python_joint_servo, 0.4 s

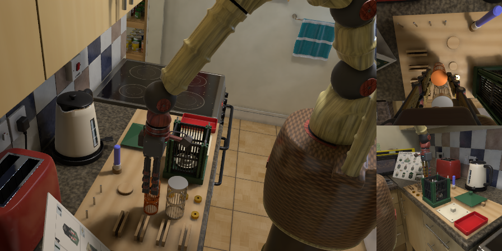R joints -41 23 36 87 0 33 26, 468 377 1036, 1 0 -100, 27 -96 0, 43. Torso joints 421. Camera 115 1074 1738, 30 -79 -54, -90 -42 11
arm.servo_j([-0.711, 0.408, 0.626, 1.514, -0.007, 0.577, 0.448])
arm.gripper.move(0.043)
torso.move(0.421)

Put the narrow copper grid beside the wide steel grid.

arm.servo_j([-0.710, 0.410, 0.626, 1.513, -0.007, 0.579, 0.447])
arm.gripper.move(0.058)
